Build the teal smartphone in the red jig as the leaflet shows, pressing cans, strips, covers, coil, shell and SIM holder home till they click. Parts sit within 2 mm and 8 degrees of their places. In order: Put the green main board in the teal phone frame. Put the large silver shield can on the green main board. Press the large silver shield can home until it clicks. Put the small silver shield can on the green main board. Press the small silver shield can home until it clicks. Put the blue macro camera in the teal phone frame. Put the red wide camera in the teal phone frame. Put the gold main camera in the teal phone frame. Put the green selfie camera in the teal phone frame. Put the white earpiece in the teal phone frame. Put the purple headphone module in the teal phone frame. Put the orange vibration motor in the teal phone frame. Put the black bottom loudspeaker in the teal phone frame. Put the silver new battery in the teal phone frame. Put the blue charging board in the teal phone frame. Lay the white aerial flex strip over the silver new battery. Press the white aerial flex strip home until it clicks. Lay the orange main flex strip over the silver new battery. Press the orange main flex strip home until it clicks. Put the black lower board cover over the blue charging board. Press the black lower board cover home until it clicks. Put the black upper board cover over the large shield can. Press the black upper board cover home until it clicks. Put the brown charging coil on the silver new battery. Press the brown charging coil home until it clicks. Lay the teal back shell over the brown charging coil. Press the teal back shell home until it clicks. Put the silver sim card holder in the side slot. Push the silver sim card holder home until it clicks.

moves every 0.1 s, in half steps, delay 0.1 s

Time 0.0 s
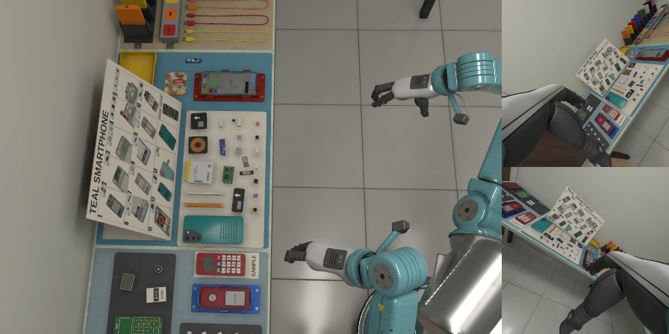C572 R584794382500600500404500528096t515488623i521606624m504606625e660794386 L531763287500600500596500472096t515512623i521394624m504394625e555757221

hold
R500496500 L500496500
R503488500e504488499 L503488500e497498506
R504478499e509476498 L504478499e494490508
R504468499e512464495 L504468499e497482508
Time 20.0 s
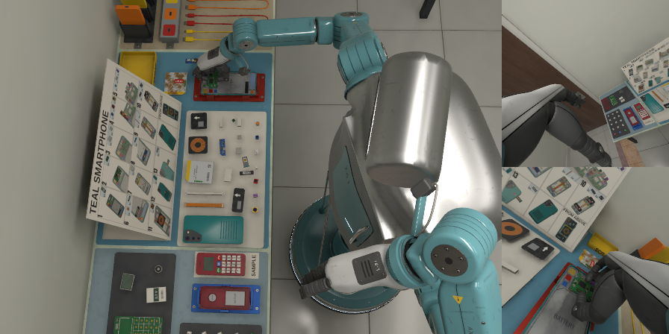C572 R465864438499599485400501508014t517527607i517566608m506545564e561813446 L533705274500600500597500523096t515512623i521394624m504394625e578702227

hold
hold
Rt500502499i500498499
Rt500500501i500499500
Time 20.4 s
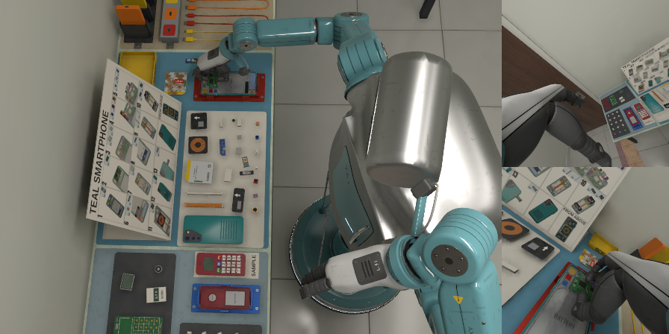C572 R465864438499599485400501508014t517527606i517567608m506545564e561813446 L533705274500600500597500523096t515512623i521394624m504394625e578702227

Rt500499500i500501500
Rt500498500i500502500
R500502500499498501500t500498500i500502500
hold
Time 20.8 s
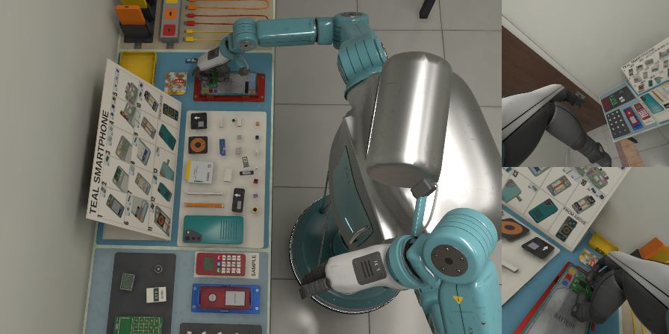C572 R465864438499599485400500508016t517525606i517568608m506545564e561813446 L533705274500600500597500523096t515512623i521394624m504394625e578702227

R500498500500500500500i500502500
R499494499
R499488499m500500502
R500482500m500499505
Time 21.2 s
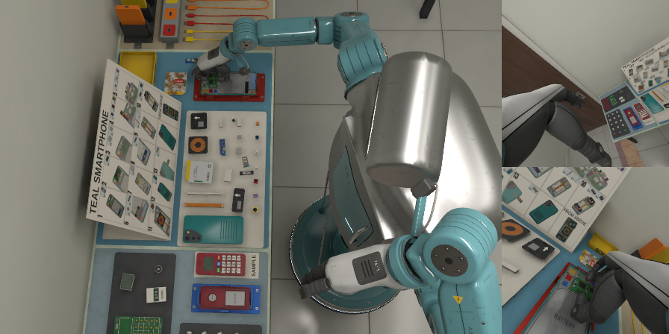C572 R465863438499599485400500508018t517525607i517569608m506545565e561813446 L533705274500600500597500523096t515512623i521394624m504394625e578702227

R500480500m500499507
R500484500m500500506
R500492500m500500505
hold
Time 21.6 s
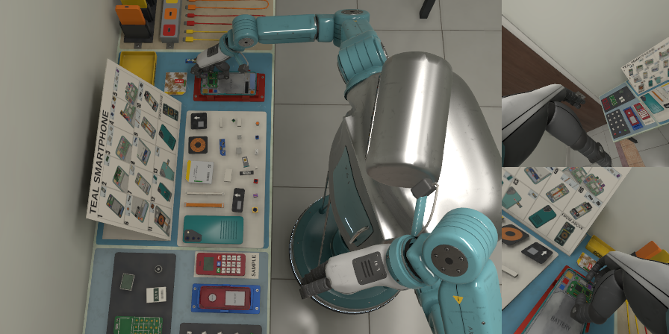C572 R465860438499599485400500508017t517524607i517570608m506544572e561812447 L533705274500600500597500523096t515512623i521394624m504394625e578702227

hold
R503492494t500503500i500497500
R506482486500498500500t500505500i500495500
R511480468i500495500
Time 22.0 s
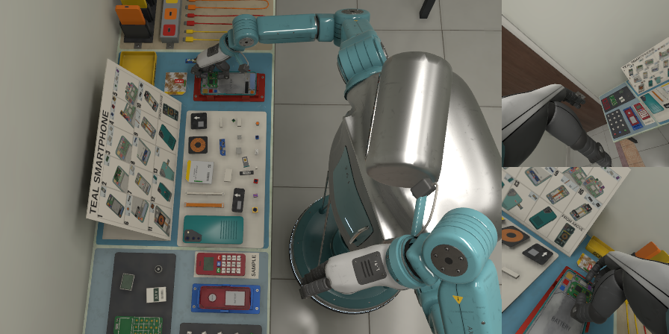C572 R466858437499599485400500507014t517527607i517567608m506544574e562811448 L533705274500600500597500523096t515512623i521394624m504394625e578702227

R518482451500498500500t501503500i501495500
R527486432501496499500
R532492419501494499500t500502500
R534498412500494500500t500498499
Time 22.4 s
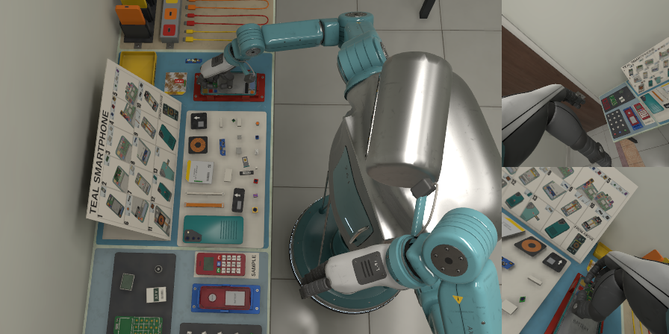C572 R471855423500599486400501505008t518530607i518562608m506544574e565814445 L533705274500600500597500523096t515512623i521394624m504394625e578702227

R534502412500496500500t500501499i500497499m500500499
R534506412501496499500t500499500i499500500m500500501
R532508414503494500500t500502499i500498499m500500499
R531512418501494501500t500501500i500501500m500500501
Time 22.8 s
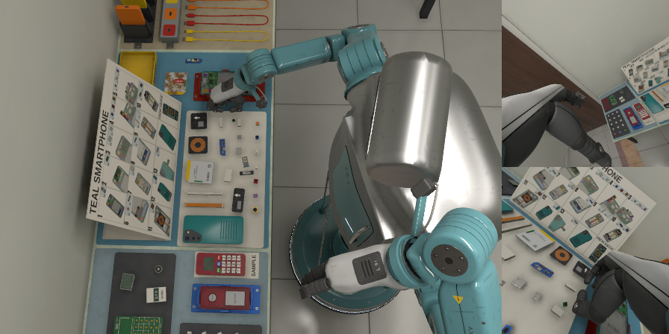C572 R477856405500599487400500501007t518530606i518561607m507544574e568819438 L533705274500600500597500523096t515512623i521394624m504394625e578702227

R528516426500496500500i500501500
R524518437500496500500
R520518447500496500500
R516520461
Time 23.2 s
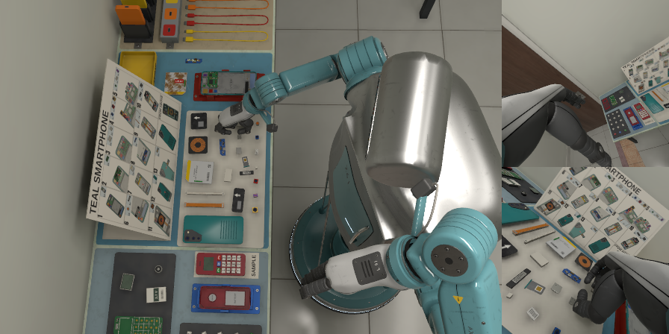C572 R483859391500599488400500498007t518531606i518562607m507544574e571824431 L533705274500600500597500523096t515512623i521394624m504394625e578702227

R511520474500498500500
R506518486
R503512494
R500506500
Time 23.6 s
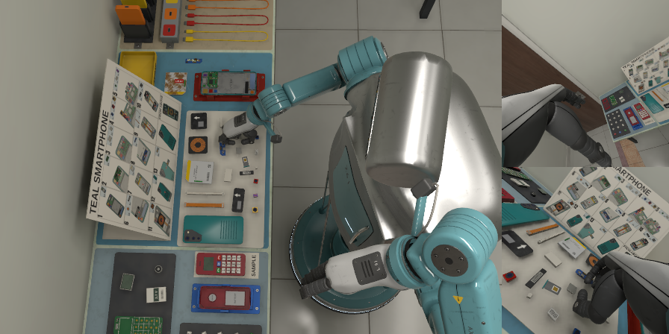C572 R484863387500599488400500497007t518531606i518562607m507544574e572825428 L533705274500600500597500523096t515512623i521394624m504394625e578702227

hold
hold
hold
R499508493
R499518487
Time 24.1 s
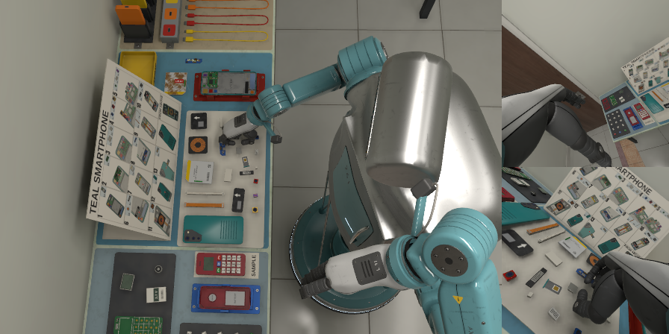C572 R484863386500599488400500497007t518531606i518562607m507544574e572825427 L533705274500600500597500523096t515512623i521394624m504394625e578702227

R499524487499500499500
R499524493
R500518497
R500510497
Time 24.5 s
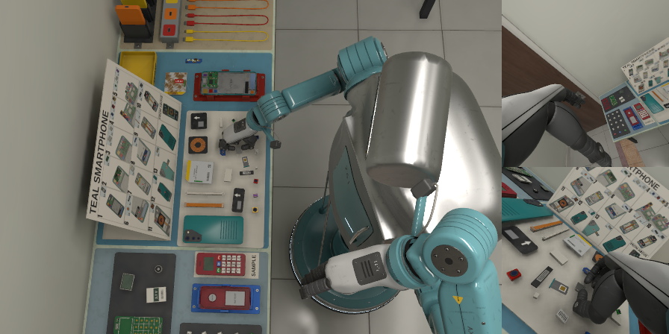C572 R484868384501599487400501497007t518531606i518562607m507544574e572826425 L533705274500600500597500523096t515512623i521394624m504394625e578702227

hold
R500500500
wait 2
Rt500502500i500498500
Rt500505500i500495500
hold
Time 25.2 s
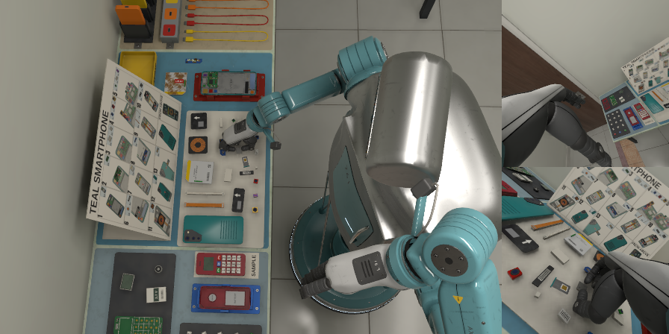C572 R484868384501599487400500497005t518532606i518561608m507544574e572826425 L533705274500600500597500523096t515512623i521394624m504394625e578702227

Ri500495500
Rt500500499i500498499m500500499
Rt501502498i501497498m500500497
hold
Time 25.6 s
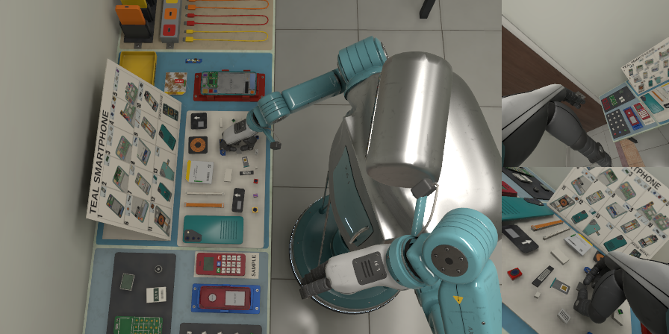C572 R484868384501599487400500497003t518533606i518559608m507544573e572826425 L533705274500600500597500523096t515512623i521394624m504394625e578702227

R500498500t501504498i501496498m500500497
R500494500t500504498m500500497
R500484500m500500497
R500478500m500500497
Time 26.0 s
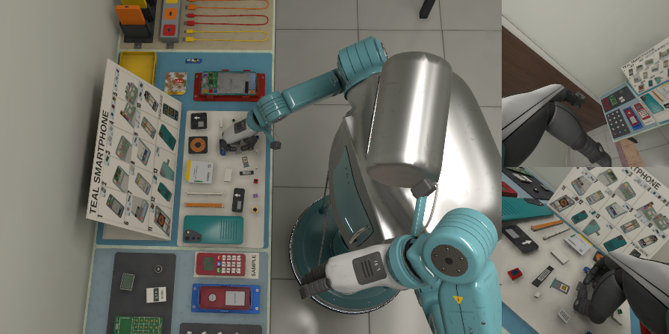C572 R484867384501599487400501497003t518533606i519559608m507544569e572826425 L533705274500600500597500523096t515512623i521394624m504394625e578702227

R500478500
R500484500m500500497
hold
hold
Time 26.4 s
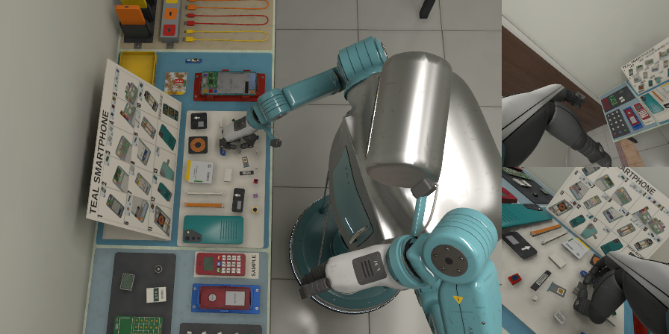C572 R484864384501599487400500497003t518533606i519559608m507544566e572826426 L533705274500600500597500523096t515512623i521394624m504394625e578702227

Rm500501499
hold
R499498501
R497490506
R494482514
R487478531500502500500
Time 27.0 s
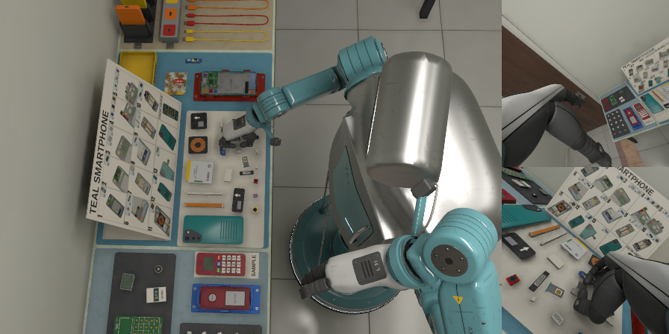C572 R483862386501599487400500497004t518533606i519559608m507545565e571826427 L533705274500600500597500523096t515512623i521394624m504394625e578702227

R479476549501504499500
R471478569501506499500
R466484585500506500500
R465488589501506501500
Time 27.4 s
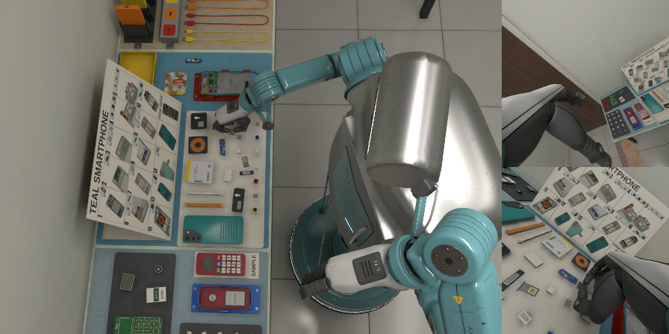C572 R478857400501599487400501501004t518533606i519559608m507545565e568822435 L533705274500600500597500523096t515512623i521394624m504394625e578702227

R463492590501506501500
R463496590501506501500
R465500589500506500500
R466504585500506500500
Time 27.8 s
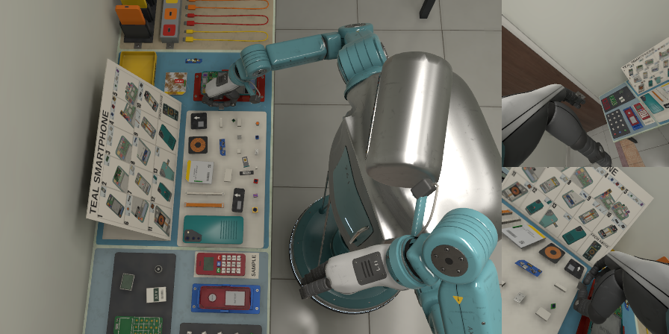C572 R470856419500599488400501505004t518533606i519559608m507545565e564816442 L533705274500600500597500523096t515512623i521394624m504394625e578702227

R469506579501506501500
R473510568501506501500
R478514556
R484516542500504500500
